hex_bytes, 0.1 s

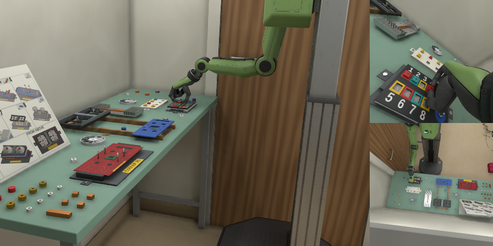R -15 436 1826, -2 100 4, -95 -3 32, 5, tips 18 32 107, 18 59 108, 7 45 63, -10 42 56. Base. Camera 454, 1 28 96, 100 -3 0

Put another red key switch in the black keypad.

7FF8007E2800800800ECC800800800800800800800800800800800800800800800
